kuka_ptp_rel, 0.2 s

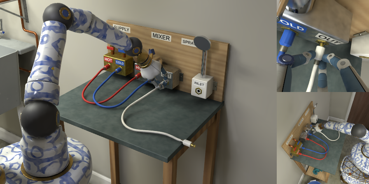R joints -39 42 -47 98 -134 -19 -115, 683 10 67, 57 -17 -80, -11 -99 13, 8, tips 0 -25 145, 4 2 147, -5 2 147. Torso joints 474. Base. Camera -477 -827 763, 68 57 -46, 64 -77 -1

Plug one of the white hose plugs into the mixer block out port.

PTP_REL {A1 0.73, A2 1.32, A3 0.00, A4 -2.11, A5 0.05, A6 -1.03, A7 0.54}
GRIP(47.4)
